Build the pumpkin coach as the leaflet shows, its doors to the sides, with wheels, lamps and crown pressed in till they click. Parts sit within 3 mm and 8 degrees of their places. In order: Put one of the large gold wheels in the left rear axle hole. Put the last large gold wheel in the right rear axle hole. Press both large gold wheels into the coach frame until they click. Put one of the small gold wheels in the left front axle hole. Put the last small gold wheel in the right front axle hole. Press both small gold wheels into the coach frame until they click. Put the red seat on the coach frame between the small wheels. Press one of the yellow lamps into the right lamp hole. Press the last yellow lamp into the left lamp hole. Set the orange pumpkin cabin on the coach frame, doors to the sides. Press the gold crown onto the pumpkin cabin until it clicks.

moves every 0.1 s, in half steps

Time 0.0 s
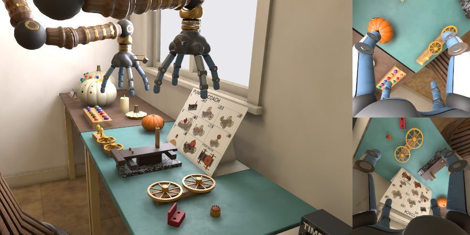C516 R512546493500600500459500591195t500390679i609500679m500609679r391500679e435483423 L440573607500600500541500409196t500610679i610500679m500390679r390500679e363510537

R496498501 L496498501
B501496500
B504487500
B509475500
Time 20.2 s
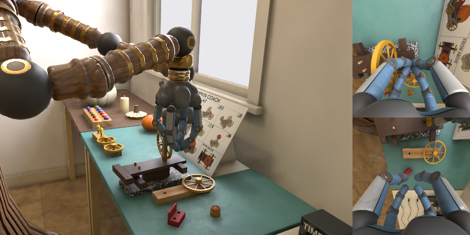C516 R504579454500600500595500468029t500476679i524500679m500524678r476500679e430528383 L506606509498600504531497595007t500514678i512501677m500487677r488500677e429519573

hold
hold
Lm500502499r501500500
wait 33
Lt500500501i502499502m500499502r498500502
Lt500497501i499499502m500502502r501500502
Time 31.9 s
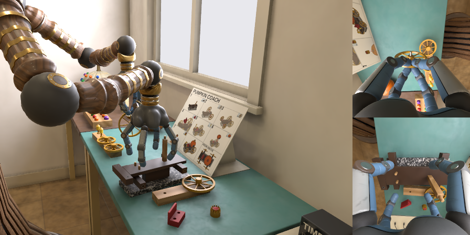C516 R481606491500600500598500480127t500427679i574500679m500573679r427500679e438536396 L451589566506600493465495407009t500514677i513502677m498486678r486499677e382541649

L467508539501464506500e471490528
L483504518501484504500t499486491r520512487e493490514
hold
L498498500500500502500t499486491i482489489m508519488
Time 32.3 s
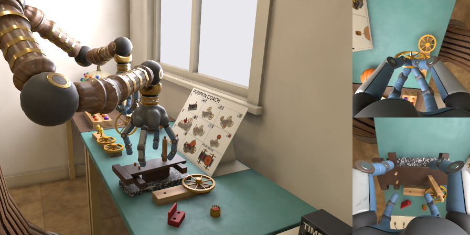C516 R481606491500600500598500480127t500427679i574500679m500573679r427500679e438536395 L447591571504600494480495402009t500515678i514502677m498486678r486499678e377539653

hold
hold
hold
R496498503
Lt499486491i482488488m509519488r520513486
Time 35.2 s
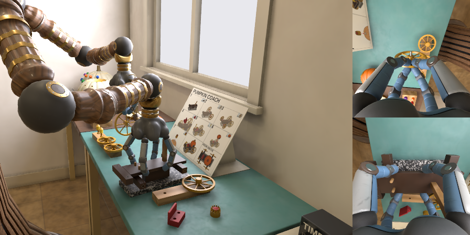C516 R481617491500600500598500479096t500441678i555497678m497556678r444504678e436540397 L447590571504600494480495402009t500515677i514501677m499486678r486499677e378539653

R493498516498502500500i484508496m508482496r517489496 Lt498486492
R489498527 Lt498486492m513519488
R485498538500504500500i485509496m510481495r519487495 Lt498486491
R482498549e521512532 Lt498486491
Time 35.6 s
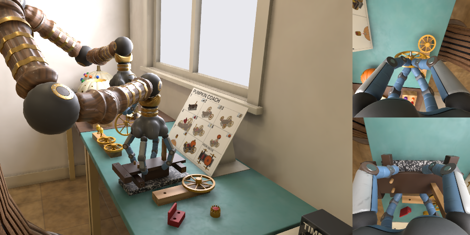C516 R480616494500600499597500477094t500443678i554497678m495557678r442503678e437542400 L447590571504600494480495402009t500515677i514501678m499486678r486499677e378539653

R480498553500504500500i486509496m513481495r520487494e524512536 Lt498486491
R480498553500504500500 Lt498486491
R482498553502504500500i486510496m514481495r520486494 Lt498486491m512519487
R482498551502504500500 Lt498486491
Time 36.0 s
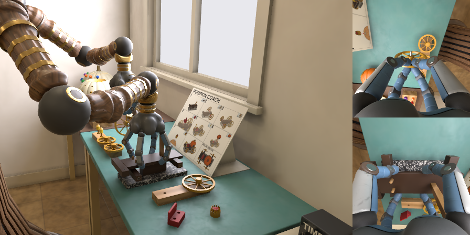C516 R477616505501600499597499474094t500443678i554497678m495557678r442503678e441545407 L447590571504600494481495402009t500515677i514501678m499486678r486499677e378539653

R482498549500504502500i486511496m515481495r520485494 Lt498486491
R484496540 Lt498486491
R487498527502502500500 Lt498486491
R491498516i486512496m517481495r520485494 Lt498486491
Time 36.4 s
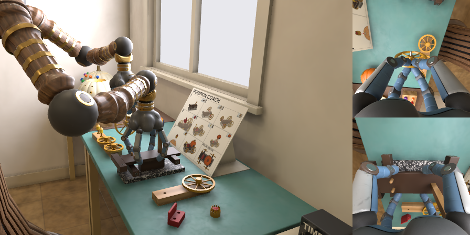C516 R475616512500600499596500471095t500443678i554498678m495557678r442503678e443548413 L447590571504600494480495402009t500515677i514501678m499486678r486499677e378539653

Lt498486491
Lt498486491
Lt498486491
Rt500508499i491507498m505488498r512496498 Lt498486491
R496496503t500501500i498501500m502498500r502498500 Lt498486491
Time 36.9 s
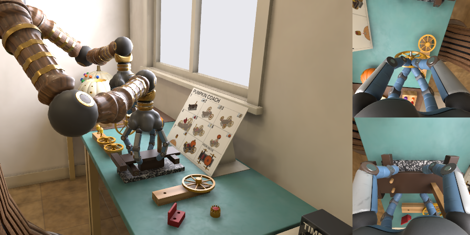C516 R475616513500600500596500471095t500442678i554498678m495557678r442503678e443548414 L447590571504600494481495402009t500515677i514501678m499486678r486499677e378539653

R496494503t500499500i501500500m500501500r499500500 Lt498486491
Rt500498500i502500500m501501500r499499500 Lt498486491
Rt500498500i502501500m501502500r498499500 Lt498486491
Rt500498500i503501500m501502500r498498500 Lt498486491
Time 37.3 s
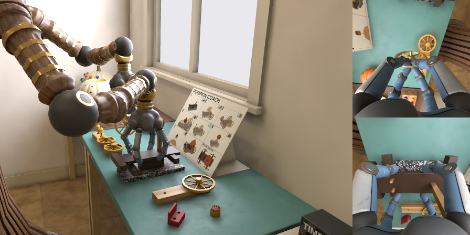C516 R475616513500600500596500471099t500440678i556497678m494559678r440504679e443548414 L447590571504600494481495402009t500515677i514501678m499486678r486499677e378539653

R496492501t500492500i510501500m503508500r493497500 Lt498486491
R498478500t500487500i515502500m505515500r486496500e513490503 Lt498486491
R497462496i514502501r485496500e516484499 L500500498t498486491
R495444487m503508500r492499500e512480491 L509502494t498486491
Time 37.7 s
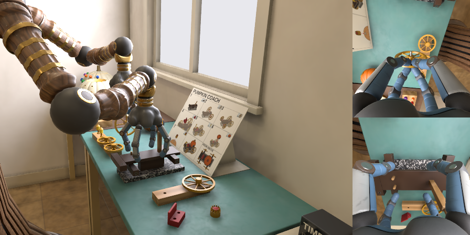C516 R474611513500600500596500471124t500428678i570499678m499572678r428500679e444546413 L447591571504600494480495402009t500515677i514501678m499486678r486499677e378539653

R491438465t500507500i493501500m501492500r508500500 L523506485500502500500t498486491
R485448430t500513500i488501500m501488500r512500500 L541510473500504500500t498486491i481487487
R489458408i488500500m500488500r512500500 L561514459502506500500t498486491
R516452411t500511500i488500500m500488500r512500500e475460438 L577518447502506498500t498486491e573484448
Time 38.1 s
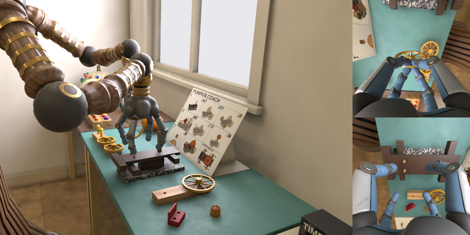C516 R473600499501600500596499471105t500438678i562500679m500563679r436500679e439541401 L456593565503600494478495403009t500515677i514501677m499486678r486499677e387539647

R549458431t500511500i488500500m500488500r512500500e498458460 L588522443500506498500t498486492e576480441
R578488455t500511500i488500500m500488500r512500500e516468488 L593524446500506498500t498486492e574480434
R597516474t500511500i488500500m500488500r512500500e526480509 L587526449500506498500t498486491e567484431
R602528481498502500500t500511500i488500500m500489500r512500500e533486520 L574528454500506498500t498486491e554488438
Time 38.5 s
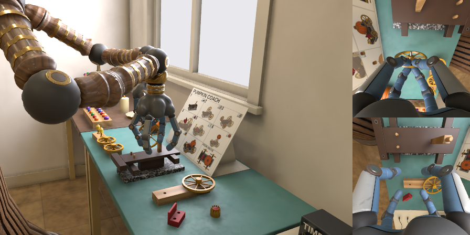C516 R489597488499600500596501471078t500452678i548500679m500549679r450500679e440534396 L476599553502600495473495404009t500515677i514501677m499486677r486499677e403534632

R602530481t500511500i488500500m500489500r512500500e534490524 L552530467499504496500t498486491e537494451
R604530480t500511500i488500500m500488500r512500500e534490528 L525528484t498486491
R602532481t500511500i488500500m500488500r512500500e537490531 L504522497t498486491
R598534482t500511501i489500500m500488500r512500500e538490535 Lt498486491
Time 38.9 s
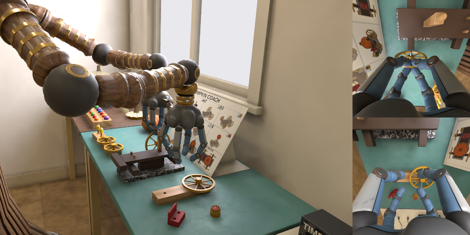C516 R512604483498600500596501471050t500466678i534500679m500536679r464500679e448531402 L484605548502600495472495404009t500515677i514501677m499486678r486499677e408534625

R581538485t500504501i494500500m500495500r506500500e532496534 L496500503t498486491
R547542492t500504500i496500500m500495500r506500500e516506525 Lt497486491
R518538498t500504498i494500498m500495498r506500498 Lt497486491
R500520500t500502500i499500500m500499500r502500500 L496498501t497486491
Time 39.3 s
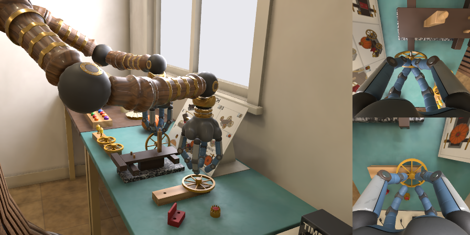C516 R524613481499600500596501471035t500473679i526500679m500528679r473500679e452532407 L484606548503600494472495404009t500515677i514501677m499486678r486499677e408535626

Rm500498500r501500500 Lt497486491
Lt497486491
Lt497486491
R500502500 Lt497486491
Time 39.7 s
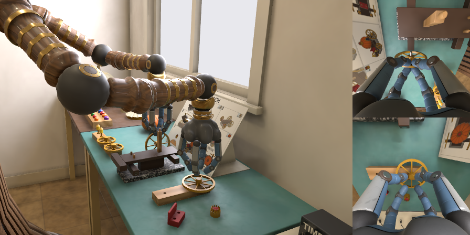C516 R524614481500600500596500471033t500474679i526500679m500526679r473500679e451532407 L484606548503600494472495404009t500515677i514501677m499486678r486499677e407535626

R500512500500500498500 L498498500500502500500t497486491
R498520500 L498500498t497486491
R496526501 L498500498t497486491
R496528503 L500500498t497486491
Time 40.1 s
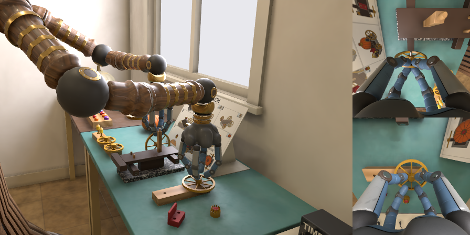C516 R524618481500600500596500471033t500474679i526500679m500526679r474500679e450534408 L484606548503600494471495404009t500515677i514501677m499486678r486499677e408535626

R496524503 L501500496t497486491
R498516500t500505500i495500500m500496500r505500500 L502498491t497486491
R498508500t500511500i489500500m500490500r510500500 L504498489t497486491
Rt500513500i487500500m500488500r512500500 L503498487502500500500t497486491
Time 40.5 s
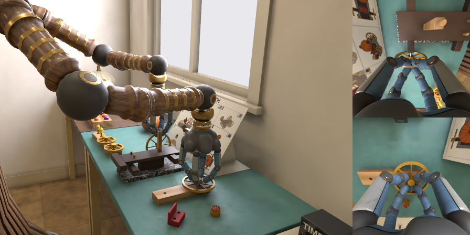C516 R525623481500600500596500471024t500479680i522500680m500523679r477500679e450537409 L485606546503600494471495404009t500515677i514501677m499486677r486499677e409535624

Rt500503498i495500498m500496498r504500498 L504500489t497486491
R498498500t500507495i489500493m500489493r511500493 L502500491t497486491
Rt500513491i481500487m500480488r519500488 Lt497486492
Rt500516490i477500485m500477486r523500486 Lt497486492
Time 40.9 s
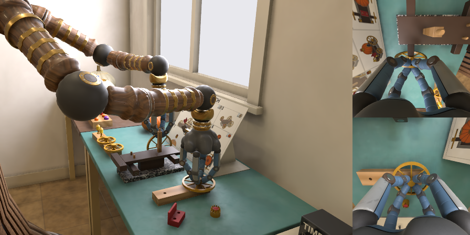C516 R525623481500600500596500471016t500483678i518500679m500519678r482500678e450537409 L486607544503600495471496404009t500515677i514501677m499486677r486499677e410534621

Rt500515491i478500486 Lt497486492
Lt497486491
R496494501i479500487 Lt498491495i488492493m507512493r512508493
R496488501 L498498500t500498499i498499499m501502499r502501499
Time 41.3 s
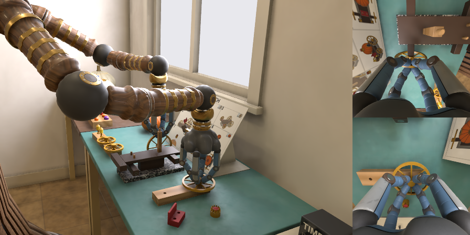C516 R524623481500600500596500471015t500483678i517500678m500518678r482500678e450537409 L486607544503600495471496404009t500515677i514501677m499486677r486499677e410534622

R498480500e508488498 Lt500501500i501500500m500499500r499500500
R498472500e509484496 Lt500502500i502500500m501499500r499501500
R494462501502500502500e505486495 L496498501t500502500i502499500m501498500r499501500
R482452504507500505500e498490488 Lt500502500i503499500m501498500r498501500
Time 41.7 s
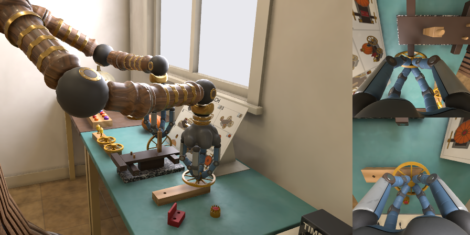C516 R524617481500600500596500471015t500483678i517500678m500518678r482500678e450534407 L486606544503600495471496404014t500517678i516502678m498484678r484498678e410534621

R461444510518500508500e483500477 L496490501t500506500i508498500m502492500r493502500
R430442519534500517500e454520465 L496470501498506498500t500508501i509498501m502491501r491502501
R405442524546500525500e433538463 L495454497497520495500t500506501i506499501m501494501r493502501
R395442528551500528500e424548471 L492456493496544489500t500502501r497501501
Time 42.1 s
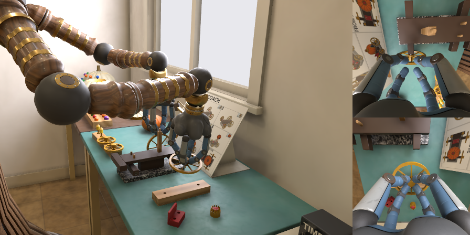C516 R510605485489597523595518473015t500483678i517500678m500518678r482500678e440538399 L486601543504600494464496407030t500525678i524500678m500476678r476500678e411532624

R394444530551500530500e421554482 L488462490493564485500
R396444530553500530500e419558492 L490464492492570483500
R405452532547498527500 L490466492492568483500
R426466536532498518500 L490466490492568483500e494480530
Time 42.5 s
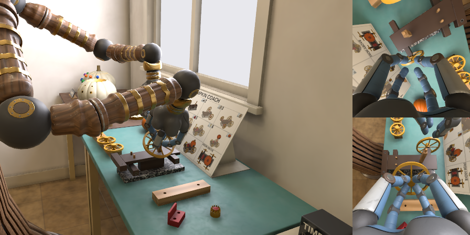C516 R490594491473580553589542483015t500483678i517500678m500518678r482500678e421550395 L485594541511598486427499432030t500525679i524500678m500476679r475500679e408528631

R452480533519500512500 L492464489494568481500e494478530
R475492519 L490464490496568478500e492480528
L490466490495568477500e489482527
R496500501502498502500 L492466489497566474500e490480529
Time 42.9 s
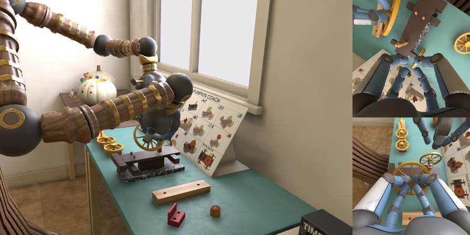C516 R481590497468571562586550488015t500483678i517500678m500518678r482500678e417554397 L483585538517595474402513484030t500525679i524500678m500476679r475500679e406523638

R498498500 L489466488496566472500e489484527
R498498500500500500500 L487466488498564472500e487486525
L487470488498564470500e488486523
L487476484499564467500e488488521
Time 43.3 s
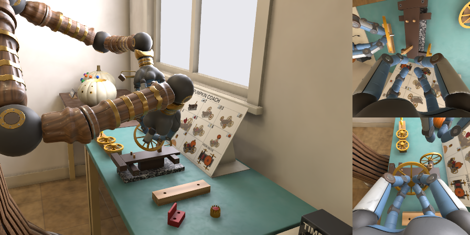C516 R481590497467571563586550489015t500483678i517500678m500518678r482500678e417554397 L481578534522590463411534531030t500525679i524500678m500476679r475500679e404519644

L485482479501562465500e489494517
L483490475502562463500e489498515
L480496472502560461500e488500513
L480498472504558460500
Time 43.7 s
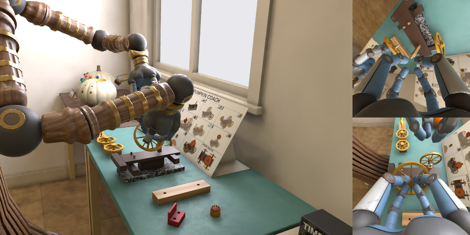C516 R481590497467571563586550489015t500483678i517500678m500518678r482500678e417554397 L478576528526584453448553567030t500525679i524500678m500476679r475500679e401518648

L478498472506558458500
L477500470505556456500
L477498470505554454500
L477500470507554454500e498488509
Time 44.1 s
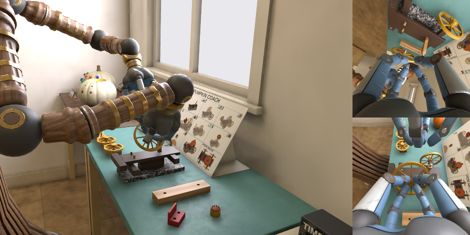C516 R481590497467571563586550489015t500483678i517500678m500518678r482500678e417554397 L474576521531577444501559581030t500525679i524500678m500476679r475500679e399518650

L482502471506550458500e505482505
L492510471503536467500e509492496
L497514474502522479500e510502490
L497506486502510491500e507502492
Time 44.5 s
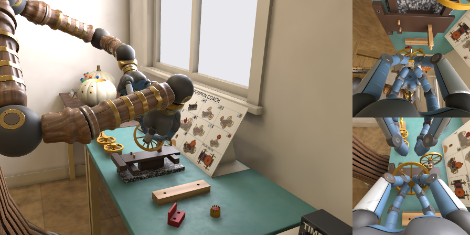C516 R481590497467571563586550489015t500483678i517500678m500518678r482500678e417554397 L472578514533571438538551577030t500525679i524500678m500476679r475500679e400516650

hold
hold
hold
L499504496
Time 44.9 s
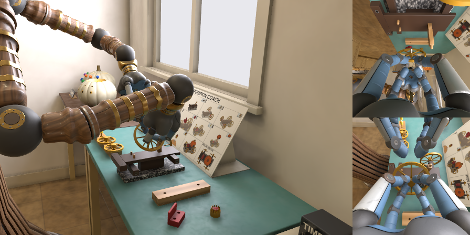C516 R481590497467571563586550489015t500483678i517500678m500518678r482500678e417554397 L472578514533571438539550577030t500525679i524500678m500476679r475500679e400516650

L504510491500502502500
L507514486
L507516486
L503514487
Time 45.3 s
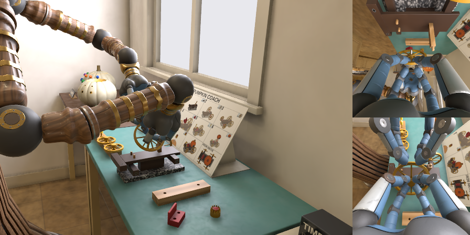C516 R481590497467571563586550489015t500483678i517500678m500518678r482500678e417554397 L474581511531571438539550577030t500525679i524500678m500476679r475500679e403517646

L502510489t500497500i498500500m500503500r502500500
L501506496t500495500i496500500m500505500r505500500
Lt500495500m500505500
Lt500495500i496500500m500505500r505500500
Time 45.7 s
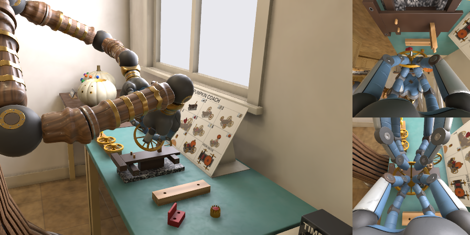C516 R481590497467571563586550489015t500483678i517500678m500518678r482500678e417554397 L475583510532571437539550577022t500520679i521500678m500479679r479500679e404519645

Lt500495500i496500500m500505500r505500500
Lt500495500i496500500m500505500r505500500
Lt500500499i496500501m500501500r506500500
Lt500501499i495500500m500500499r500500499
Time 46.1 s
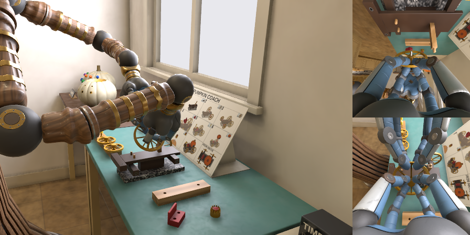C516 R481590497467571563586550489015t500483678i517500678m500518678r482500678e417554397 L475583510532571438539550577015t500517680i518500679m500482680r482500680e404519645

L498500498t500495498i496499498m500506497r505500497
Rt500511494i484500491m501482490r517501490 Lt500488495i489499492m500515492r513500492
Rt500504498i495500497m500494497r506500497 Lt500483491i482499487m501523487r522501487
R498496500t500499500i501500500m500501500r499500500 L496498501t500483490i479499486m502524485r524502485
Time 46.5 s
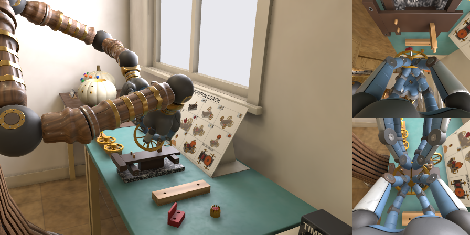C516 R481590497467571563586550489016t500483678i518500678m500518678r482500678e417554397 L475583510532571438539550577010t500514678i514502677m498485678r485498678e404519645

Rt500499500i501500500m500501500r499500500 Li482498489m503522486r523503486
Rt500499500i501500500m500502500r499500500 Li483497490
Rt500498499i502500499m500502499r498500499 Li483496490r522505487
R498496498t500497499i503500499m500503499r497500499
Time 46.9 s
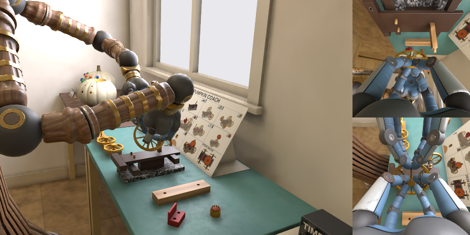C516 R481590497467571563586550489021t500480679i520499678m500521678r479500679e417554397 L475583510532571438539550577008t500514678i513502676m498486678r486497678e404519645

R503484487500500498500m500502500
R512472471495500497500 L502498500502500502500
R525470446482500492500t500499501i502500501m500501501r499500501 L525498493514500507500i483495490m504522487r522507486
R535476425470500486500t500499501m500501501e533438461 L552496483527500513500
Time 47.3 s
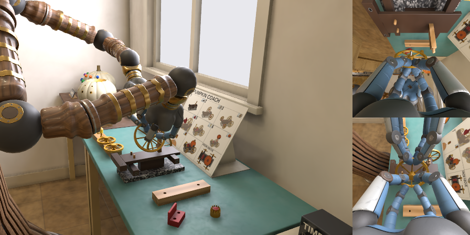C516 R485585490469576558587546486026t500477678i522499678m500523678r477500678e420549393 L477583509530575441538548579008t500514678i513502676m498486678r486497678e408516642

R539480422470500484500t500499501e529436461 L570494475534500517500e586452402
R534484430470500484500t500499500m500501500e524444468 L578496473539500519500i483493490r522508486e575484380
R528486437470500484500i501500500e521450473 L573502477539500519500e570482367
R525486444472500485500e520454477 L559516480537498519500
